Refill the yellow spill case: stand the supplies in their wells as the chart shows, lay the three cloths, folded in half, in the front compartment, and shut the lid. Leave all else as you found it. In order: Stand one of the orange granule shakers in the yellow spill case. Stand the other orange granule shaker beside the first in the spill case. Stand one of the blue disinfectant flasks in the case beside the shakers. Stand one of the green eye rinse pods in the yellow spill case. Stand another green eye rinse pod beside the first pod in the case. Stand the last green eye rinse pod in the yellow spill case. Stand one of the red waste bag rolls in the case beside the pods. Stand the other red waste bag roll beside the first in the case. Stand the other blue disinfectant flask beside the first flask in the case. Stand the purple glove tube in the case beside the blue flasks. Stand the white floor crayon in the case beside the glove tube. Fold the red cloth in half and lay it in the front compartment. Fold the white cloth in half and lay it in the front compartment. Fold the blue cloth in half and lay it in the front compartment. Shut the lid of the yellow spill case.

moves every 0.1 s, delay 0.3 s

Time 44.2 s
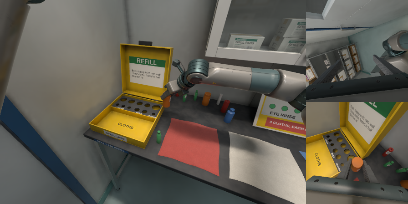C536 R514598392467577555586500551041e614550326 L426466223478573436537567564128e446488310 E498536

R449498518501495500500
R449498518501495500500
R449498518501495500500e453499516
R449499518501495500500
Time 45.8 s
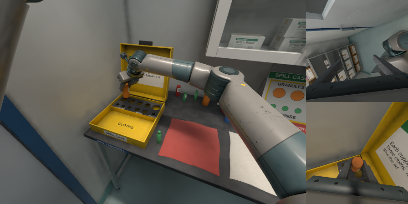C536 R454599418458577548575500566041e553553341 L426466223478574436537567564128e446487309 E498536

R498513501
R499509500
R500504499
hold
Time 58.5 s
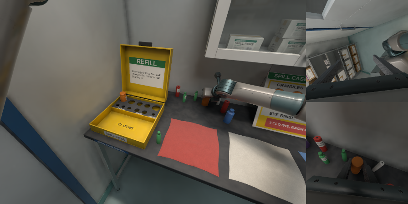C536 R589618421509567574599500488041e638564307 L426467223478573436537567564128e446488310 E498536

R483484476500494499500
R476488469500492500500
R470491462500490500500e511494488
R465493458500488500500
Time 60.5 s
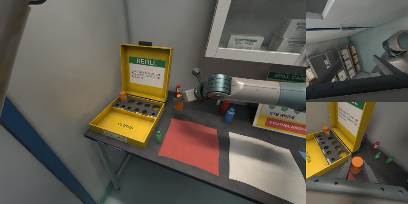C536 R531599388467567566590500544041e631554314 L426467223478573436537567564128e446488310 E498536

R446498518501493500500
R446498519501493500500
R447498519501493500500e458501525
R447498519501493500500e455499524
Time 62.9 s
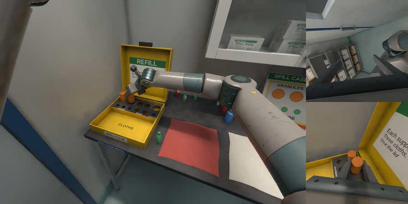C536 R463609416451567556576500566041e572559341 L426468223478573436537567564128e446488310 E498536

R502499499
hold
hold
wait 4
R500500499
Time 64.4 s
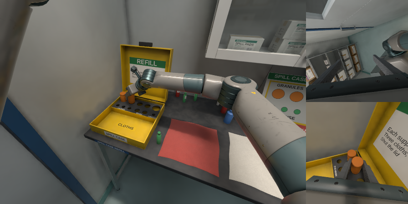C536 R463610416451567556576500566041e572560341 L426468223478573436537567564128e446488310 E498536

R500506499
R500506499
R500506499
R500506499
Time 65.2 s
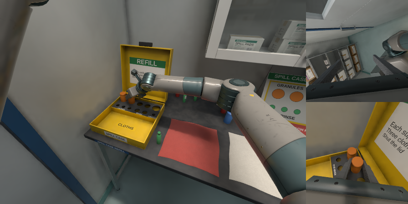C536 R463614416451567556576500566041e572563341 L426468223478573436537567564128e446488310 E498536

R501504499
R500503499
hold
R500502498
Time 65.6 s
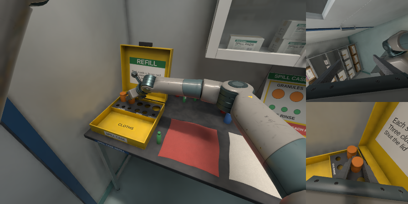C536 R463617416451567556576500566041e572565341 L426468223478573436537567564128e446488310 E498536

hold
R500499499
hold
hold
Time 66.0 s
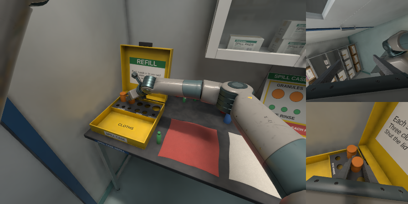C536 R463617416451566557576500565041e572565341 L426468223478573436537567564128e446488311 E498536

hold
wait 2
R500499499500500500510
R500499498500500500508
hold
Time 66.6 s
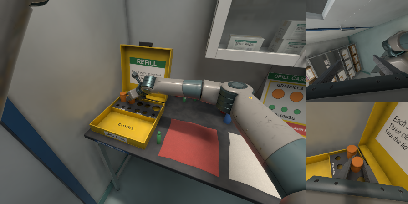C536 R463617416451567556576500566041e572565341 L426468223478573436537567564128e446488310 E498536

hold
hold
hold
R501495498
R503490496
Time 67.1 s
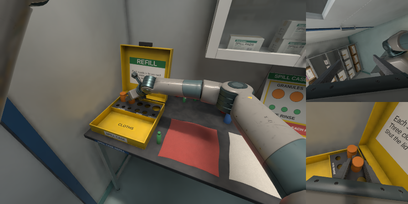C536 R463617416451567556576500566049e572565341 L426468223478573436537567564128e446488310 E498536

R505484494
R507479492
R511474489
R515472485500501500503
R524474480499502500500
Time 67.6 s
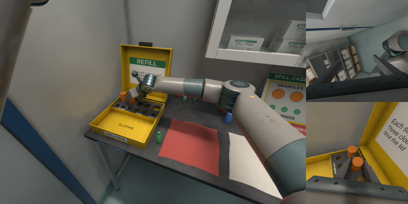C536 R464614415451567556576500565049e574563341 L426468223478573436537567564128e446488310 E498536

R533478476499503499500
R541483471499505499500e541486490
R546486469499506499504
R549489467498507499500
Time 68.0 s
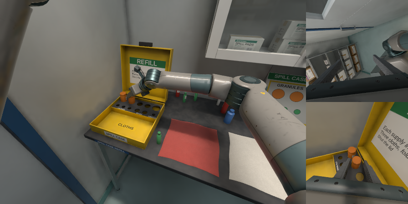C536 R469607411452567557576500565052e579559340 L426468223478573436537567564128e446488310 E498536

R551491467498507499500
R552492468498507499500
R553494470498508499500e542492482
R555497474498510499500
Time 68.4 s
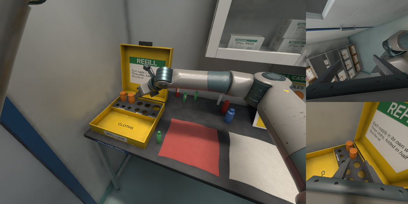C536 R485601400457568559581500559056e595554335 L426467223478573436537567564128e446488310 E498536

R557500478498512499503
R559502481498513499500
R560503483498514499500e538502478
R561503484499514499500e538501476
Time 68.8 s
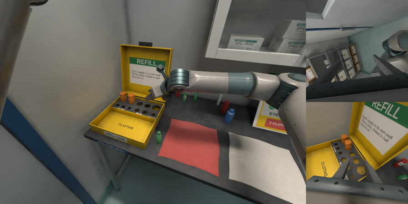C536 R502601392463569562586500550059e609553329 L426468223478573436537567564128e446488311 E498536

R561504484499514499500e536499475
R560504483499514499500
R560503483498514499500
R560503483498514499500
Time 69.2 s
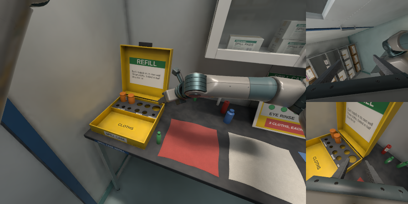C536 R521602387473570566593501537059e621554322 L426468223478573436537567564128e446489311 E498536

R560504483498514499500e534503470
R560504483499514499500e532502469
R560504483499515499500e532502468
R560503483499515500500e531503466
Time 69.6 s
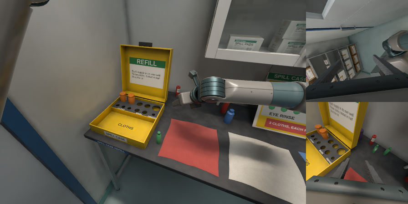C536 R540603382484572568597501523059e632555313 L426468223478573436537567564128e446489311 E498536

R560504483499515500500e529502465
R560505484499515500500
R560507484498515499500
R560509486498517499500
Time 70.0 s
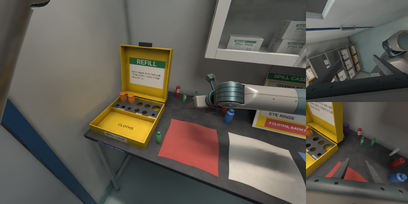C536 R557605377493572569600501509059e640555305 L426468223478573436537567564128e446489311 E498536

R560512488499518499500
R560515490499519500500e518507471
R560517491499519500500e516505472
R557517494499518500500
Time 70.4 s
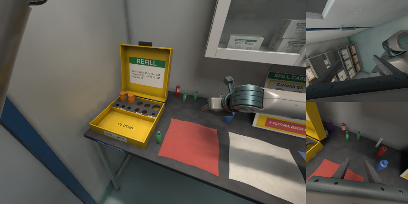C536 R578607373507573568599501490059e650557291 L426467223478573436537567564128e446488311 E498536

R552517498499516499500
R542516507499513499500
R533515515500509499500
R522512521500505500500
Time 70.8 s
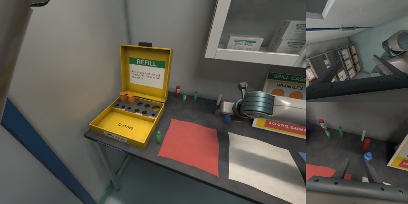C536 R596614371519574564596501471059e655559282 L426468223478573436537567564128e445489311 E498536

R515510522
R510507519
R506505515
R504502509
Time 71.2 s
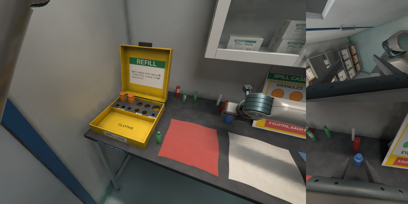C536 R605618376524575562593500463059e655561282 L426468223478573436537567564128e445489311 E498536

hold
R500499501
R499499500
hold
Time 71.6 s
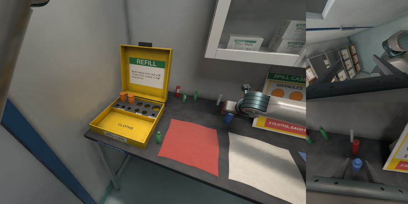C536 R607620380524575562593500463059e655562283 L426468223478573436537567564128e445489311 E498536

hold
hold
hold
R498498499
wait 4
R500499499500500500496
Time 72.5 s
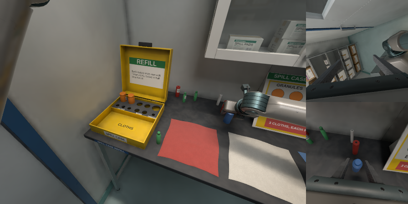C536 R607620380524574562593500463059e654562283 L426468223478573436537567564128e446489311 E498536

hold
R500499499500500500496
hold
R500499499500500500496
hold
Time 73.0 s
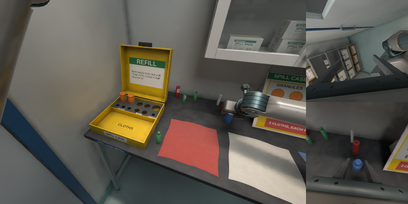C536 R607620381524575562593500463050e654562283 L426468223478573436537567564128e446489311 E498536

R500498499500500500496
R499498499
R499498499500500499496
hold
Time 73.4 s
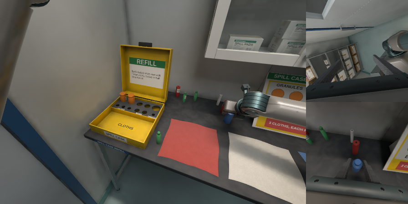C536 R607620381524575562593500463047e655562283 L426468223478573436537567564128e446489311 E498536

R499499499500500500496
hold
R499499499501500500496
hold
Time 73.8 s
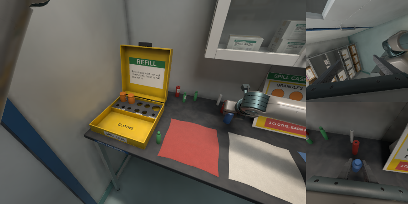C536 R607620380525575562593500463039e654562283 L426468223478573436537567564128e445489311 E498536

hold
R499499499500500500500
R499498499
R498495498
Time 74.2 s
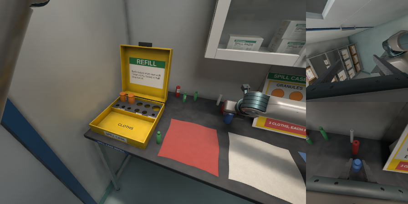C536 R607620380525574562593500463035e655562283 L426468223478573436537567564128e445489311 E498536

R496491497500498500500
R493485496500497500500
R489480495500495500500
R482478494500493500500e500490501 Le500501501
R474478495500490500500
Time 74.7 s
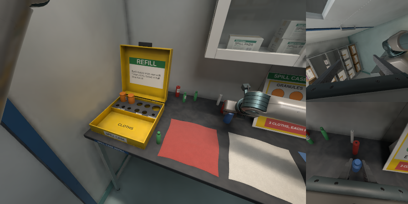C536 R607618380524574563593500464035e655561283 L426468223478573436537567564128e445489311 E498536

R463480495500487500500
R453483496500484500500
R446485496500482500500
R442486496500481500500
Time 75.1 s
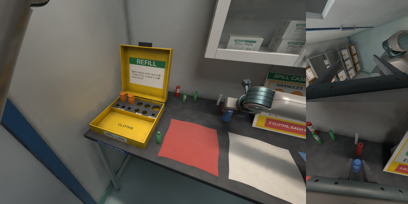C536 R600612379518574564596500473035e655559283 L426468223478573436537567564128e445489311 E498536

R441487496500480500500e488492520
R441487496500480500500
R441487499500481500500
R442489502500481500500
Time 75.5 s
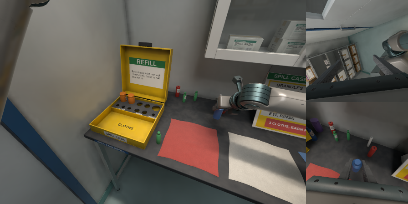C536 R585608378507575566599500490035e653558287 L426468223478573436537567564128e445489311 E498536

R442490506500482500500
R442491509500482500500e479494529
R442492512500483501500e477494530
R443492513500483501500e475495530
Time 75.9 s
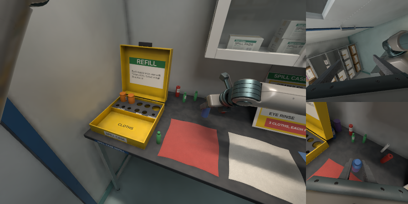C536 R565605378491575566599500513035e647555296 L426468223478573436537567564128e446489311 E498536

R443492513500483500500e474494530
R443492512500483500500
R443492513501483500500
R443492513501483500500
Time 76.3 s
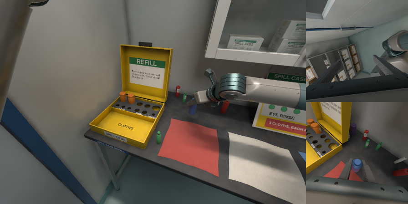C536 R549603382480575563596500529035e641553303 L426468223478573436537567564128e446489311 E498536

R443493513501484501500
R444494514501486500500e465497529
R445496515500489500500e463497529
R446497517500491500500e459496529
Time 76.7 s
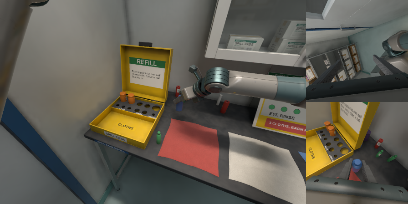C536 R530601387468575558588500548035e629552315 L426467223478573436537567564128e446488311 E498536

R446498518500492500500e458499528
R447498519501493500500e456501527
R447498519501493500500e456501525
R447498519501494500500e453500524
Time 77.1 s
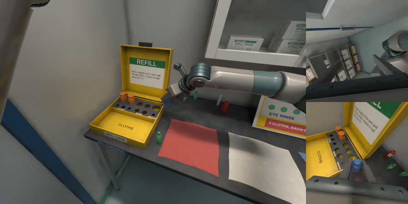C536 R513600393462575554582500558035e617551324 L426468223478573436537567564128e446489311 E498536

R448499520500495501500e453501522
R449500522500496501500
R452502525500497501500
R454504527501498500500
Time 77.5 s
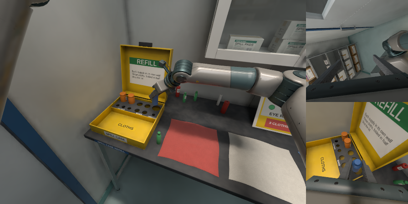C536 R497600399458575551577500563035e603551332 L426468223478573436537567564128e446489311 E498536

R461507524
R469511520
R479515514
R488518508
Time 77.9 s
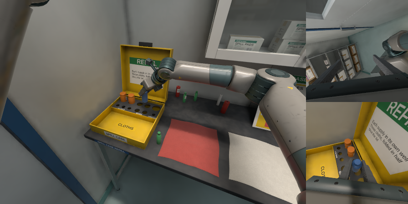C536 R484601406456575550576501566035e592552336 L426468223478573436537567564128e446489311 E498536

R493517504
R497514501
R499509500
hold
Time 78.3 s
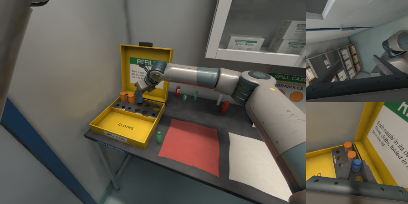C536 R477607411456575550575500566035e582556339 L426468223478573436537567564128e446488310 E498536

hold
hold
hold
hold
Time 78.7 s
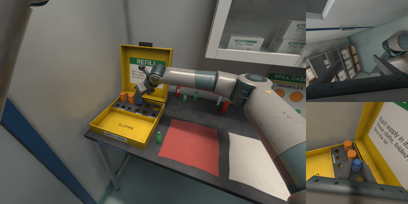C536 R476610411456575550576500566035e582557339 L426468223478573436537567564128e446488310 E498536

hold
R501498499
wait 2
R501499498
R501500498
R501501497
R500503498
R500503498
R500504499
R500504499
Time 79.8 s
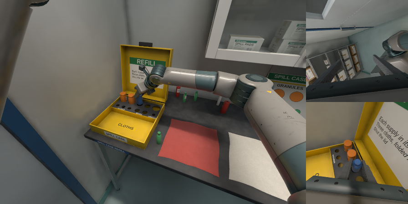C536 R477610411456575550576500566035e582558339 L426468223478573436537567564128e446488310 E498536

R500504499
R500505499
R500505498
R500506498
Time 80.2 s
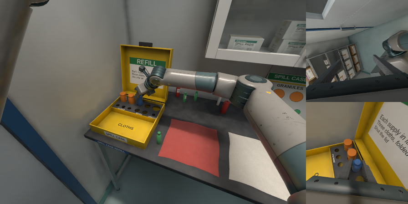C536 R477612411456575550575500566035e582559339 L426468223478573436537567564128e446488310 E498536

R500507498
R500507499
R500507499e497503501
R500506499e499501500
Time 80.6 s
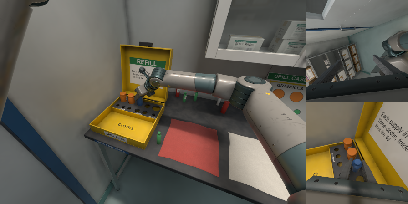C536 R477613411456575550575500566035e582560339 L426468223478573436537567564128e446488310 E498536

R500506499
R500506499
R500505499
R500504499
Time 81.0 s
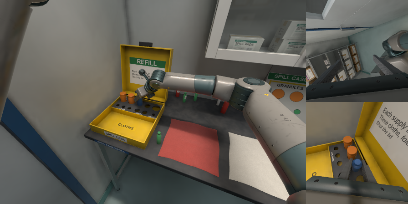C536 R477616411456575550576500566035e582560339 L426468223478573436537567564128e446488310 E498536

R500503499
R500502499
R500502499
hold
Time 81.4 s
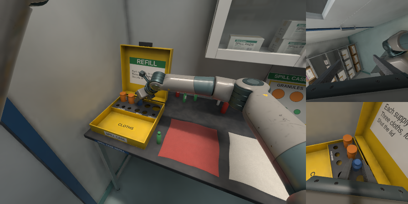C536 R477618411456575550576500566035e582562339 L426468223478573436537567564128e446488310 E498536

hold
R500499499
hold
hold
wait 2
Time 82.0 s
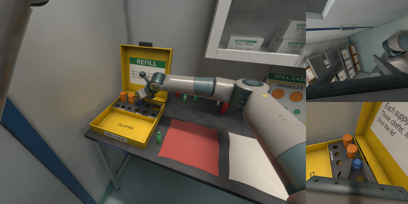C536 R477618411456575550575500566035e582562339 L426468223478573436537567564128e446488311 E498536

hold
R500499499500500500510
R500499499500500500508
hold
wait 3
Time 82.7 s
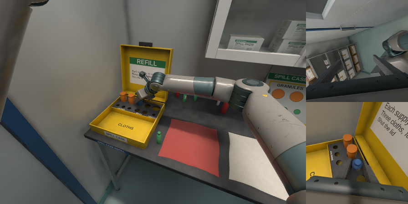C536 R477618411456575550576500566043e582562339 L426468223478573436537567564128e446488310 E498536

R501495498
R503490496
R505483494
R507478492
R510473489
R514471487500501500500
R522472481501502501500
